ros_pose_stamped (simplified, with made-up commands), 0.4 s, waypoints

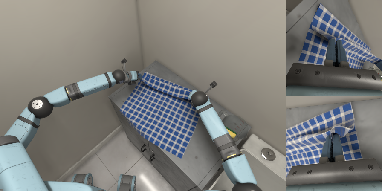R 588 -624 1009, 55 -18 -82, -56 -81 -19, 3. L 747 -288 1007, 50 -56 -66, -21 -82 54, 2. Camera 78 -403 1839, 54 9 -84, 4 -100 -8
right_pose: {position: {x: 0.5885, y: -0.6242, z: 1.0090}, orientation: {x: -0.901, y: 0.311, z: -0.303, w: 0.003}}
right_gripper: {position: 0.0029}
left_pose: {position: {x: 0.7472, y: -0.2876, z: 1.0073}, orientation: {x: 0.910, y: -0.020, z: 0.282, w: 0.302}}
left_gripper: {position: 0.0023}

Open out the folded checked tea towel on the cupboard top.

right_pose: {position: {x: 0.5355, y: -0.5981, z: 0.9716}, orientation: {x: -0.949, y: 0.263, z: -0.173, w: -0.024}}
right_gripper: {position: 0.0045}
left_pose: {position: {x: 0.7029, y: -0.2687, z: 0.9706}, orientation: {x: 0.949, y: -0.168, z: 0.237, w: 0.125}}
left_gripper: {position: 0.0000}
